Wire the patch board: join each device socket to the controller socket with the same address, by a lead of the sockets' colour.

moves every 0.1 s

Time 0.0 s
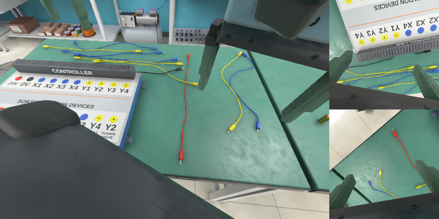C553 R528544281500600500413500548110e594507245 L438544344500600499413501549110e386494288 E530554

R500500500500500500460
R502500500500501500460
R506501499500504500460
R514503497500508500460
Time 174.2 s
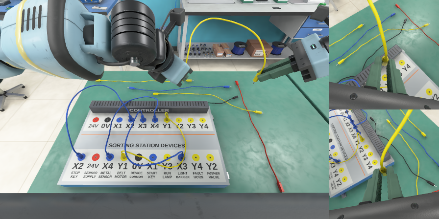C551 R567568331436572525532496595011e641544255 L513569331547573550564511424012e411537300 E500551

B444509499
B450509500
B460507500
L500501502 B473505500
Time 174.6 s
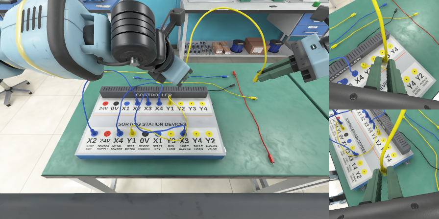C550 R567568331436572525532496595011e641544254 L513569331547573550564512424012e411537299 E500551

B487502500
hold
hold
hold
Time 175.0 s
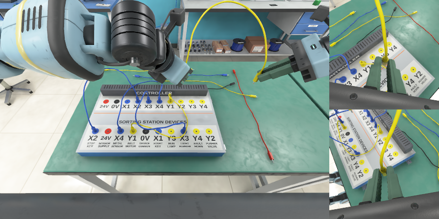C551 R567568331436572525532496595011e640544251 L513570331547573550564511424012e411537295 E500551

hold
hold
hold
hold
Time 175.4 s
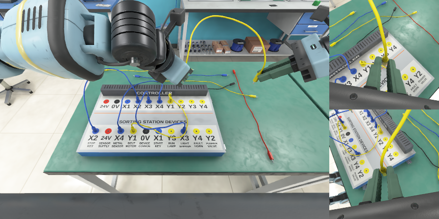C551 R567568331436572525532496595011e640544251 L513569331547573550564511424012e411537296 E500551

hold
hold
hold
hold
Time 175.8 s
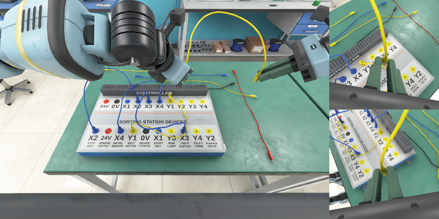C551 R567568331436572525532496595011e640544251 L513569331547573550564511424012e411537296 E500551

hold
hold
hold
hold
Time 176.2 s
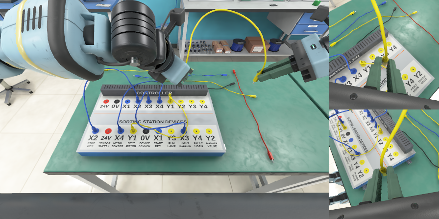C551 R567568331436572525532496595011e640544251 L513569331547573550564511424012e411537296 E500551

R494501497 L500503502
R487502493 L501508505
R477503486 L502515509
R467505480 L502521513
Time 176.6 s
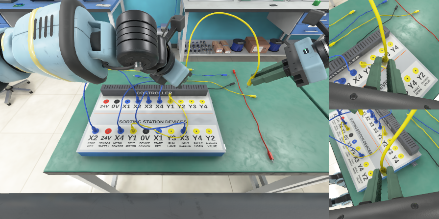C551 R560569326436573525532496595011e640544251 L514574334547573550564511424012e411539297 E500551

R462508477 L503526517
R461512477 L504530519500499499500
R466521480499500501500 L504532520
R473531484 L504532520e506517502
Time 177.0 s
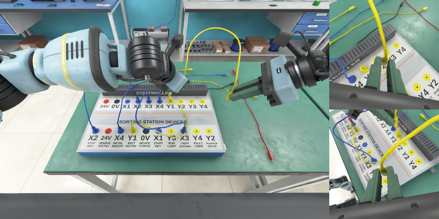C551 R544576317436572525533497594011e639545254 L515587342547573550564510424012e414547298 E500551

R485538490e499507503 L503532519e507515501
R494542496 L503533517
R499544499 L503532516
R501545500 L502533514
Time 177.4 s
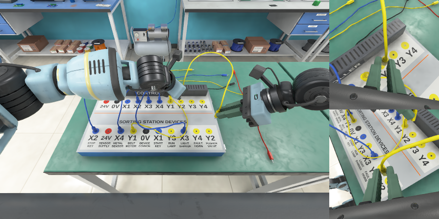C551 R542595315435572524532497595011e639550255 L516602350547573550565510424012e417555298 E500551

R501543500 L501530509
R500539500 L501526504
R500530500 L501519501
R501518500 L500511501
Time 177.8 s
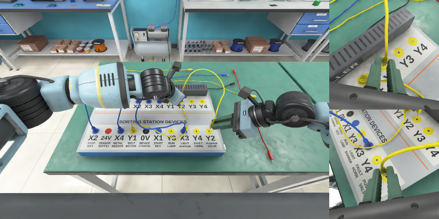C551 R542609316435572525532497595011e638556256 L517611351547573550565511424012e419562298 E500551

R501509500 L500505500
hold
L500500500
hold
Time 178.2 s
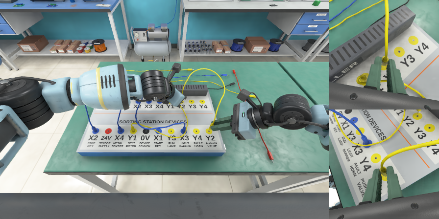C551 R542612316436572525533497594011e638557256 L517613352547573550565511424012e419563298 E500551

hold
hold
hold
hold
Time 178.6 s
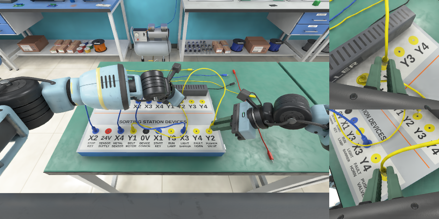C551 R542612316436572525533497594011e638557256 L517613352547573550565510424012e419563298 E500551

hold
hold
hold
R500503499 L499502500499499499500
R499505499500501499500 L499504501
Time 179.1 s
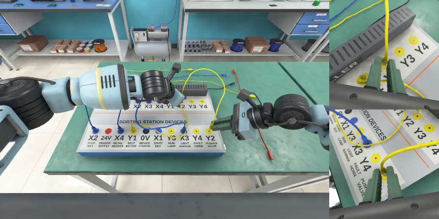C551 R542612316436572525533497594011e638557256 L517613352547573550565510425012e419563297 E500551

R499506500 L500505501500500499500
R500505500 L500504501e500499500
R500506500 L499506500
R500507500 L500506500499500500500
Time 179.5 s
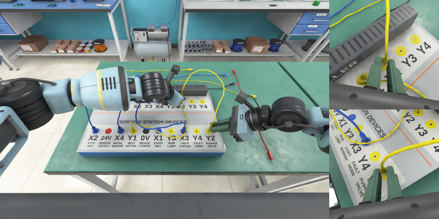C551 R542614316436573525533496594011e637558256 L517615352548572550565509425012e419564297 E500551

R500509499499500499500 L499510499498500501500
R501512498e498500504 L499514499498500502500
R501516498498500498500 L498519499497500503500
R501517498497500497500 L498521499
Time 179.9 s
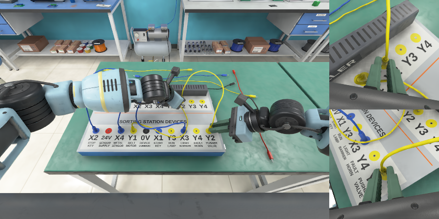C551 R542616316436572527534495594011e637557257 L517616352548572550565509424012e419565298 E500551

R501520498496500497500 L497524499496499504500
R501523498495500497500 L497527499
R501524498 L497529499
R501525498495499495500 L496531499494499505500
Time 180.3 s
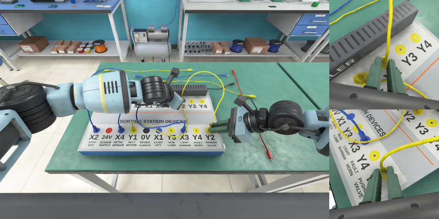C550 R542617317435571527534496594011e637558258 L517617353549571551565509425012e419566299 E500551

hold
L497529499494500506500
hold
R501522497
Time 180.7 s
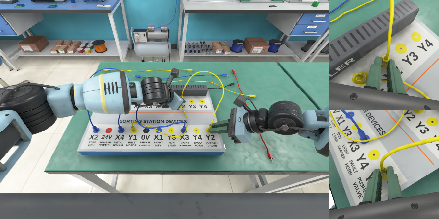C550 R542617317436572527534495594011e637558258 L517618353549571550565508425012e419567298 E500551

hold
hold
R501519498 L497523500495499505500
R501516498496499497500 L497519500496499505500
R501512499497499497500 L498514500497500504500
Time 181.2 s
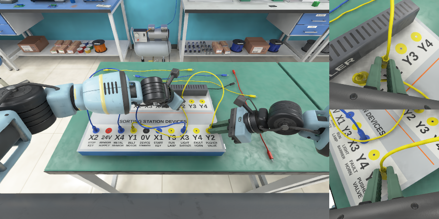C550 R542617316435572526534496594011e637558257 L517617352549571550565509425012e419566298 E500551

R501508499498499498500 L498509501498500503500
R501505500 L499506501498500502500
R501503500499500498500 L499503502499500501500
hold
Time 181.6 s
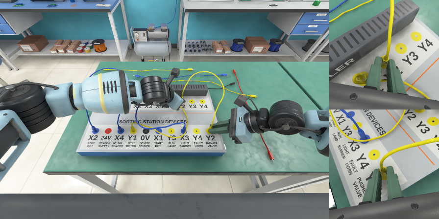C551 R542617315436572526533496594011e637558257 L517617351549572549565508424012e419566297 E500551

R501503500500500499500 L499503501500499501500
hold
hold
L499501501
L499500501500500501510
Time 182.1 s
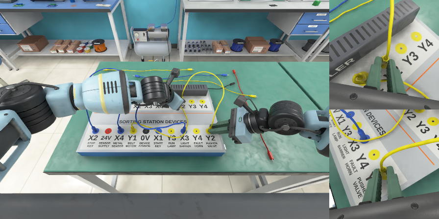C551 R542617315436572526533496594011e637558257 L517617352548572550565509425012e419566297 E500551

L499500501500500501508
hold
L500501500
Le501497501
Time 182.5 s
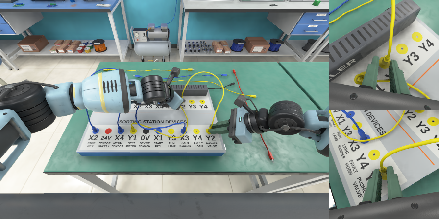C551 R542617315436572526533496594011e637558256 L517617352547573550565509425020e419566297 E500551

L502498501499500499500
L503495502497500498500
L504492504496500498500
L504491504496500498500
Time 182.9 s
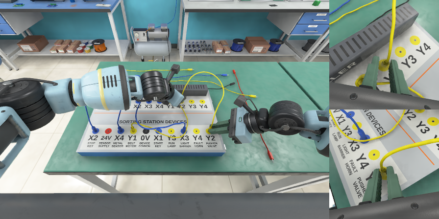C551 R542617315436572526533496594011e637558257 L518614353549573547565505424020e420563298 E500551

L504491504497500498500
L503493503497500498500
L502497502
hold
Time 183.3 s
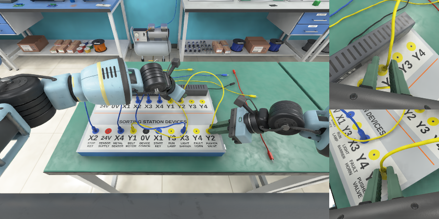C551 R542617315436572526533496594011e637558257 L519611354551574545565501424020e421562298 E500551

hold
L500501500500500499481
hold
L500501500500500500500
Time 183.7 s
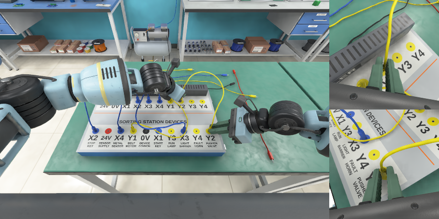C551 R542617315436572526533496594011e637558256 L519611354552573545565500424006e420562298 E500551

hold
L500502500
L500506500499500501500
L499511499498500502500
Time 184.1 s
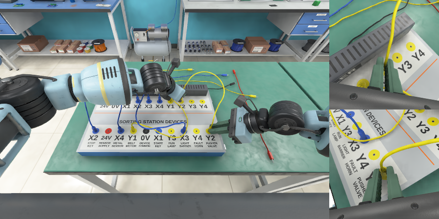C551 R542617316436572526533496594011e637558257 L519611354551573545565500424005e421562298 E500551

L499516499
L498521499497500502500
L497526498496499503500
L497529498495499504500
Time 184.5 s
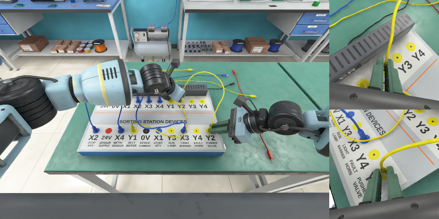C551 R542617316436572526534496594011e637558257 L519612355552573545566500424005e421563299 E500551

L497531498
L496528499
hold
hold
hold
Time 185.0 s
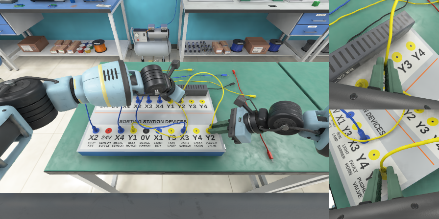C551 R542617316435572526534496594011e637558257 L519612355552573544565499424005e421563299 E500551

L496524499
L497519500497500504500
L497513500498500503500e503499501
L498507501499500502500
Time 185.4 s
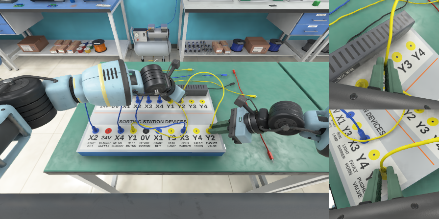C551 R542617316435572526533496594011e637558257 L519612354552573544565500424005e421563298 E500551

L498502501
L499499501500499501500
L499498501
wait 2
R501501500 L499497501
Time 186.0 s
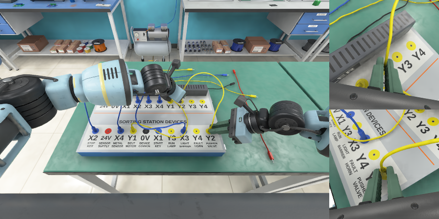C551 R541617315435572526533496594011e637558256 L519612354551574544565500424005e421562298 E500551

R501500500 L499496501
hold
R501499500
hold
hold
R500500499500500500500
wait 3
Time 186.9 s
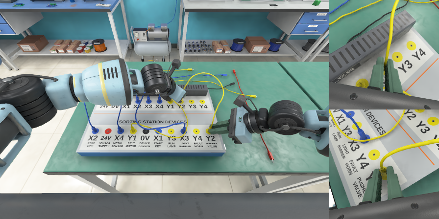C551 R541617315436572525533496594011e637558256 L519612354551574544566500424005e421562298 E500551

R500500499500500500510 L499496501501500499516
hold
hold
R500501500
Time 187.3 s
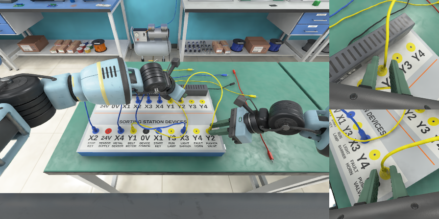C551 R542617315436572525533496594021e637558257 L519611354551573545566500425021e421562298 E500551

R501498500 L500499499
R504492500 L497493497
R508483498 L494484495
R513472496 L490473492
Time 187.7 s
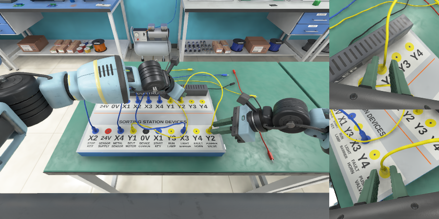C551 R543613315436572525533496594021e638556254 L518608353551573545566500425021e418560298 E500551

R516464497500500498500 L486464490500501502500
R516462503500498494500 L483462493499504506500
R516463510499497489500 L480465498498506511504
R514466517499496486500 L479469503498508514500
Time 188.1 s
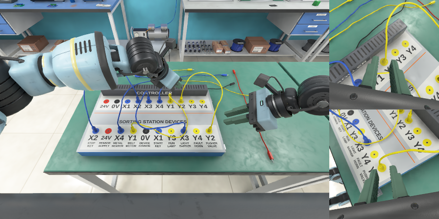C551 R550597316442578524531494595021e640551252 L510592350547578541562505421025e413549298 E500551

R513469520499495484500 L479472505498509516500
R512472521499495484500e487482527 L480475506498509517500
R511472521499495484500 L480476507498509517500e510473500
R510475521499496484500 L481479507498509516500e512475500
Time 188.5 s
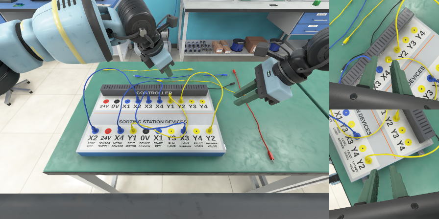C551 R556584325460590519521489597021e635543262 L501580352531589533547516413025e416537298 E500551

R510475522499496484500 L481479508498510516500
R510476522499495483500 L480480507498510517500
R510474522500495483500 L480478508498509517500
R510476520500496484500 L481480508498508516500
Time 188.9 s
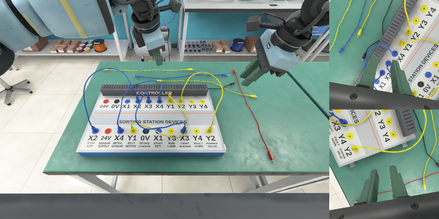C551 R560572334482597516511485598021e625535274 L493571356513595527529523407025e422528297 E500551

R509480517499497487500 L484483507499507513500
R506486512500497491500 L489487504499505509500
R503492507500498495500 L494493502499503506500
R502496503 L498497501
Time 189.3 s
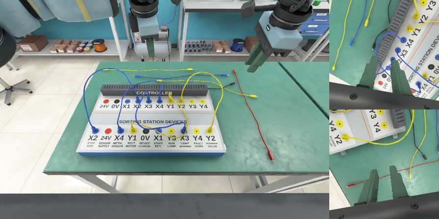C551 R563566340496599515505485599021e619530279 L488565358501597525518524405025e427523297 E500551

R501499501500500499500
R500500500
hold
hold
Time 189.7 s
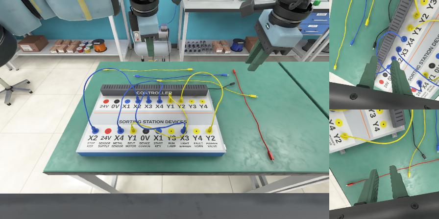C551 R563565340497599515504485599021e619529279 L487565358500597525518524405025e427523297 E500551

L500500500
B506499500
B519498500
B535497501
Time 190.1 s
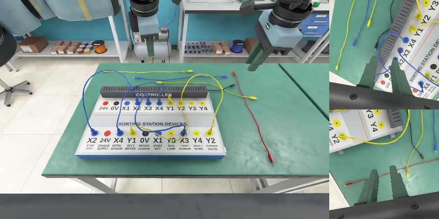C550 R563565340496599516504484599021e619530279 L487564358500597525518525405025e427524297 E500551

B547496501
B554495501
B555494501
B551494501
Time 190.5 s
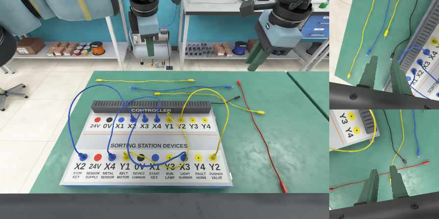C551 R563565340496599515504485599021e619529276 L487565358500597525518524405025e427523294 E500551

B542496501
B529497501
B514499500
hold
